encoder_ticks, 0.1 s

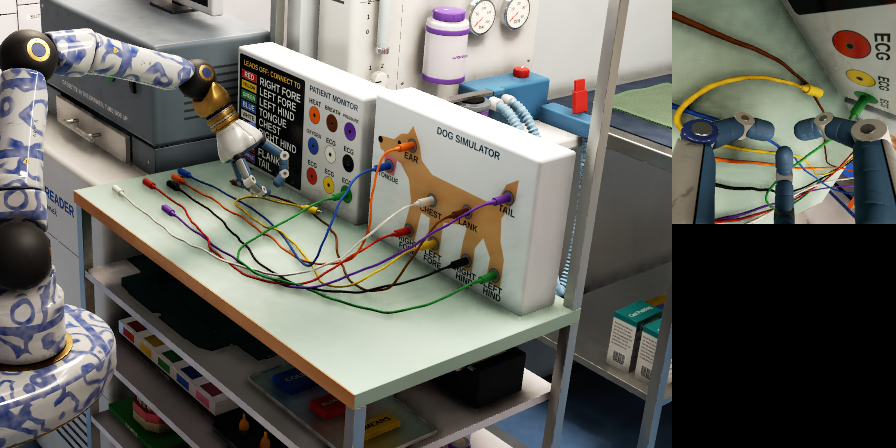R joints 113 -34 113 97 -3 50 90, 572 29 44, 35 -50 -79, 9 -82 56, 22, tips 0 -19 133, 17 10 133, -16 10 133. Torso joints 368. Base. Camera -543 -1580 842, 57 72 -40, 80 -60 5
3331,1657,3337,3150,2014,2620,3072,22,0,-19,133,17,10,133,-16,10,133,368,0,0,2048

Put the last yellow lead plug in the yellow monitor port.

3334,1666,3333,3130,2039,2636,3093,22,0,-20,133,17,9,133,-16,10,133,368,0,0,2048
